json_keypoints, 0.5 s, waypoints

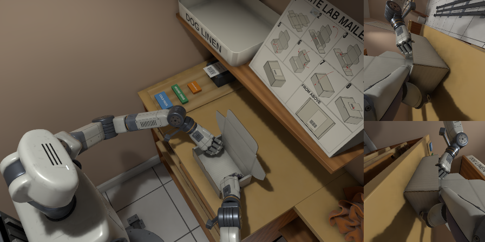R 561 -140 826, 67 -4 -74, 22 97 14, 4, tips 14 38 123, 22 56 124, 4 58 124, -12 61 121, -27 63 110. L 605 59 823, 55 -17 -82, 17 98 -9, 23, tips 15 -27 125, 21 -66 125, 4 -66 125, -12 -67 122, -28 -69 109. Base. Camera 189 -404 1894, 30 50 -81, 79 -60 -8
{"right": {"points": [480.1, -135.3, 914.6, 558.0, -151.9, 824.0, 563.1, -128.8, 827.3], "thumb": [13.8, 38.1, 122.6], "index": [22.0, 55.7, 123.7], "middle": [4.1, 58.3, 124.4], "ring": [-12.5, 60.6, 121.2], "little": [-27.4, 62.5, 109.6]}, "left": {"points": [538.9, 79.4, 920.6, 608.5, 80.4, 820.6, 601.2, 37.8, 824.5], "thumb": [15.1, -27.3, 124.6], "index": [20.9, -65.8, 125.2], "middle": [4.3, -65.6, 125.0], "ring": [-12.5, -66.9, 121.6], "little": [-28.0, -69.1, 109.4]}, "base": [0.0, 0.0, 0.000]}

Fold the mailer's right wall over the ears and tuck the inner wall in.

{"right": {"points": [481.2, -138.5, 895.2, 560.3, -153.1, 805.6, 564.5, -133.3, 808.4], "thumb": [16.6, 50.1, 118.2], "index": [20.5, 51.5, 121.7], "middle": [4.0, 56.0, 123.3], "ring": [-12.6, 59.7, 121.1], "little": [-27.6, 59.5, 108.7]}, "left": {"points": [539.6, 79.1, 919.5, 609.1, 79.9, 819.4, 601.9, 37.8, 823.3], "thumb": [15.3, -27.3, 124.2], "index": [21.0, -65.5, 125.5], "middle": [4.5, -65.9, 124.8], "ring": [-12.5, -67.0, 121.6], "little": [-27.9, -68.9, 109.4]}}
